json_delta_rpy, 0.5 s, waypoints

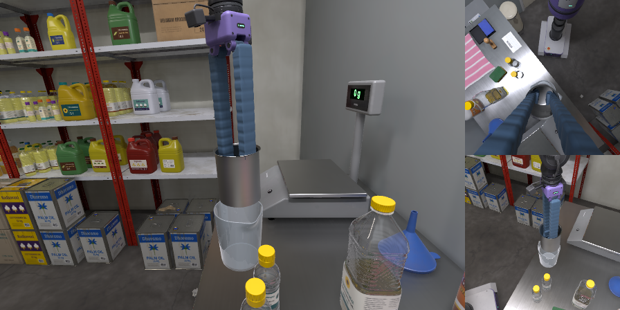R 741 -97 242, 1 -2 -100, 0 100 -2, 26. Camera 440 -452 427, 60 74 -30, 76 -64 -6

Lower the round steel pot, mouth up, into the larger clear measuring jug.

{"arm": {"position": {"x": -1.8, "y": 4.4, "z": -6.0}, "rotation": {"roll": 0.9, "pitch": 0.7, "yaw": 0.0}, "grip": 0.22}}
